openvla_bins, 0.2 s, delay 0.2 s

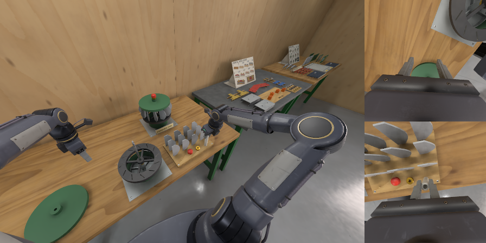R 154 88 752, -13 57 81, 87 -33 37, 19. L -455 156 570, 1 75 66, 78 41 -48, 60. Base. Camera 672, 0 -75 -66

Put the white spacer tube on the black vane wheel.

124 111 111 128 128 128 0 128 128 128 128 128 128 139 128 128 128
